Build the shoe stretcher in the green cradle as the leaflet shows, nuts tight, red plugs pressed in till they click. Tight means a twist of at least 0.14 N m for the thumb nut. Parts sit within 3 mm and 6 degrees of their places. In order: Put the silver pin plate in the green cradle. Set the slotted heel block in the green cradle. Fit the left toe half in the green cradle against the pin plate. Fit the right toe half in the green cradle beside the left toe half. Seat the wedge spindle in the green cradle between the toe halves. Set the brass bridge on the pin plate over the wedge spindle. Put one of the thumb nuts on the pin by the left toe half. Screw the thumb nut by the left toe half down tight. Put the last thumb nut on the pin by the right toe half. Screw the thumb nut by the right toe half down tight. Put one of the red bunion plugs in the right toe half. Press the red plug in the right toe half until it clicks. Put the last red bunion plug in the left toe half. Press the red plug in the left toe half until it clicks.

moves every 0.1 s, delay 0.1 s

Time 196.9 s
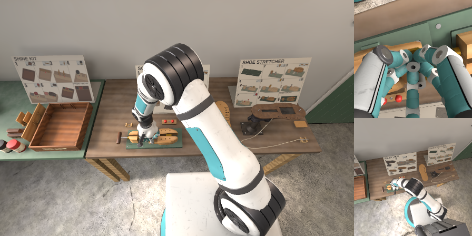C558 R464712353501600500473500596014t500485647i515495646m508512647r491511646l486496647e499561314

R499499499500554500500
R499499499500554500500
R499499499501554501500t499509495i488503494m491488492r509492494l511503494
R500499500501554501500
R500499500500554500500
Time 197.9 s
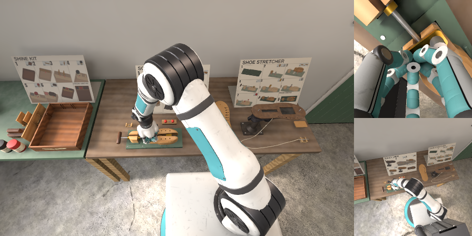C558 R463712353500600500599500485014t500485646i515495647m509512647r491512646l486497646e499561315

R500499500500536500500
R500499500500520500500
hold
hold
R500498500501498501500t499507497i491502496m491490494r506494496l508501496
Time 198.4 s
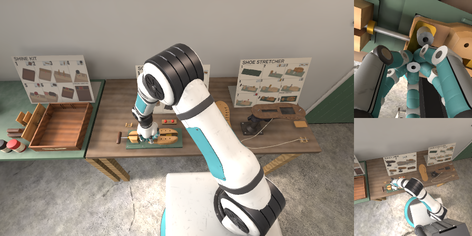C558 R463712353500600499583499445014t500486646i515495647m509512647r491512646l486497646e499562315

R500498500501495501500t500502499i497501499m497497498r502498499l503501499
R500499500500486500500t500499500i501500500m501500500r500501500l499500500
R500499500500474500500
R501499499500461500500m501500499r500501499l499500499
R501499499500451500500t500499499i501498499m501500499
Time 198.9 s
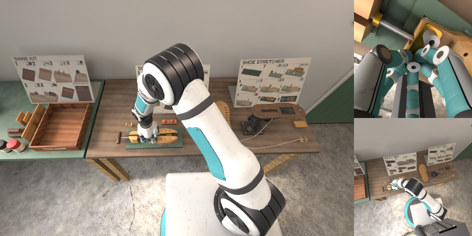C558 R463712353500600500595500469017t500484646i516497647m510514648r490513647l485496647e499561315

R500499499500446500500t500497500i503496500m502502500r499502500l497499500
R501499499500445501500t500496500i503497500m502502500r498503500l497499500
R501499499500445501500t500497500
R501499499500446500500t500499500i501500500l498499500
R501499499500446500500m501501499
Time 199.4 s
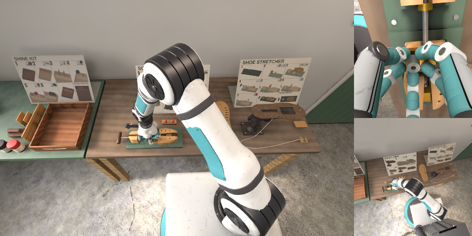C558 R463712353500600500578500563023t500480646i519493647m511516647r488516646l482495646e499561314

R500499500500446500500
R500499500500446500500
R501500500500446500500m503501501
R501499499500446500500m501500500
R501499499500446500500t500499500l500499500
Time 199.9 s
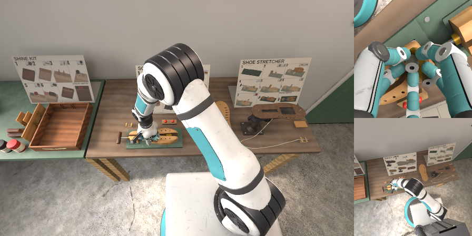C558 R463712353500600500489500599024t500481646i519494647m513517647r488517646l481495646e499561314

R501499499500446500500m499500500
R501499500500446500500
R500499500500447500500
R500500500500448500500r501504502
R501499499500448500500r500501501
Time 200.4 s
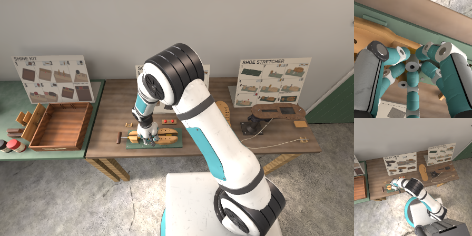C558 R463712353500600500411500545024t500480646i519494647m512517647r488516646l481494647e499561314

R501498499500448500500
R501498499500449500500
R501499499500449500500
R500500499500448500500
R500500500500448500500l496502501
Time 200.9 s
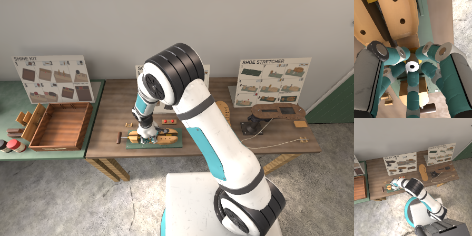C558 R463712353500600500412500453025t500480646i519494647m512517647r488517647l483493646e499561315

R501499499500448500500l498501501
R502499499500448500500
R501499499500448500500
R501499499500447500500
R501499499500449501500t500501500i498501500m499498500r501498500l503500500
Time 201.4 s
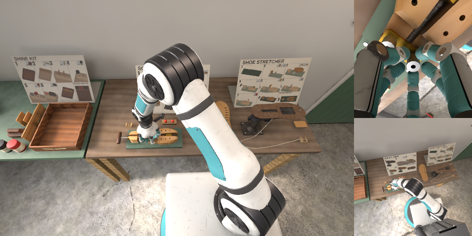C558 R463712353500600500489500401025t500480646i519494647m512517647r488517647l480494647e499561315

R501499499500456501500t500504500i495502500m497496500r503495500l506501500
R501499499500466500500m497496500
Rt500504501i495502500m497496500r504495500l506502500
R501499499500499500500t500504500i500500499m497495499r504495499l506502499
R501499499500514500500t500499500m500499499r502497499l502501499
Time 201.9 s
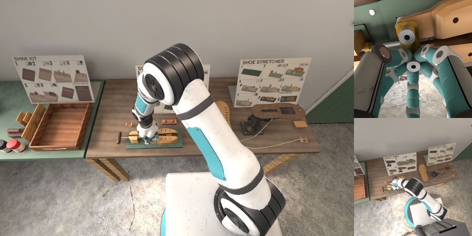C558 R463712353500600500546499411016t500483647i516495648m509514647r491512648l486495648e499561315

R501499499500527500500t500503498i493502497m497495497r503495497l506502497
R501499500501539500500t500507496i488504494m494492494r505492494l510503494
R501499500501548500500t500508496i487505494m493491494r505492494l511502494
R501499499500551500500t500508496m493491494r506490494l512502493
R501499499500552500500t500508495i487505493m493490493r507489493l513502492
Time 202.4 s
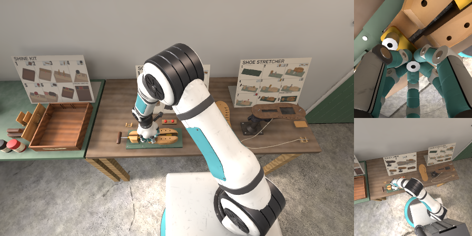C558 R463712353500600500483500401014t500484646i515495647m509512646r492511647l486496647e499561315

R501499499500552500500m493490494
R501499499500552500500
R501498499500552500500
R501498499500552500500
R501499499500551500500
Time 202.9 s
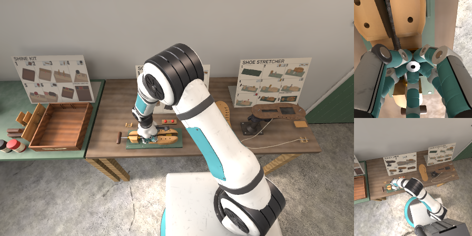C558 R463712353500600500409500458013t500484646i515495647m508512646r492511647l486496647e499561315

R501499499500551500500i488506493l514501493
R501499499500552500500
R501499499501552500500
R501499498501552500500
R500499498500552500500
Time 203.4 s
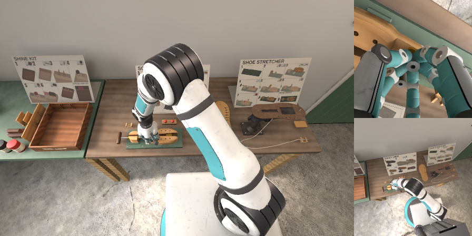C558 R463712353500600500413500550013t500484646i515495647m508512646r492511647l486495647e499561315

R500499498500552500500
R500499498500552500500
R500499498500553501500
R500499499500553501500m496490495l515502492
R500499499500554500500
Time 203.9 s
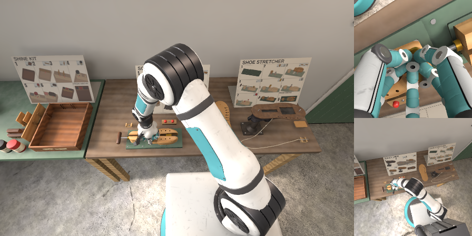C558 R463712353500600500492500600013t500484646i515495646m507512646r491511647l486495647e498561314

R500499499500554500500
R499499499500554500500
R499499499500554501500
R499499499500554501500t500508496i488504493m493492493
R499499499500555500500
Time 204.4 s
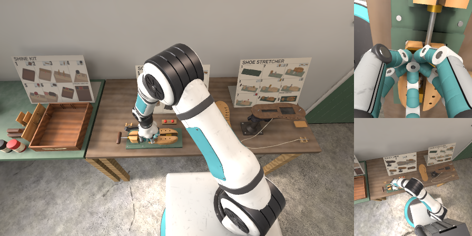C558 R464712353500600500580500560014t500484646i515496647m509512647r492511647l486496647e498562315

R499499500500555500500
R499498500501554500500
R499498500501552500500
R499499500501545501500
R500499500500536501500i488506493m494489494l514500492
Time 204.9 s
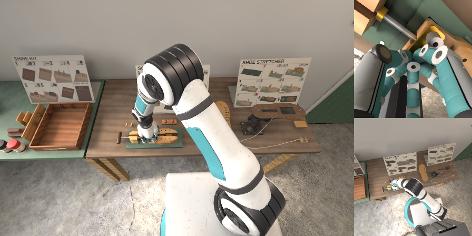C558 R463712353501600500595499467014t500485646i514494647m509513646r492511647l487496647e498562315

R500499500500521500500
hold
hold
hold
R500498500500498501500t500504498i494502497m497495497r503494496l507500496
R500498500500495501500t500501500i499500500m500500501r501500500l501500500
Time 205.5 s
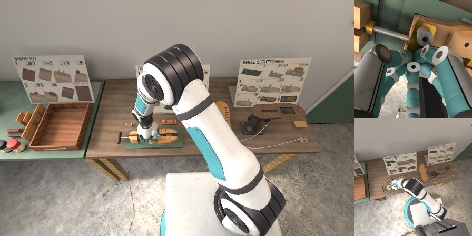C558 R463712353501600500583499444014t500485646i515496647m509512646r492511647l487496647e498562315

R500498500500485500500t500499500i501500500m500501500r500501500l499500500
R500498500501474500500m501500500r500501500
R500499500500461501500t500499499i501499499m501500499r500500499l499500499
R500499500500451501500t500498500m501500499r500501499
R500500500500446500500t500497500i503495500m502502499r499502499l497499499
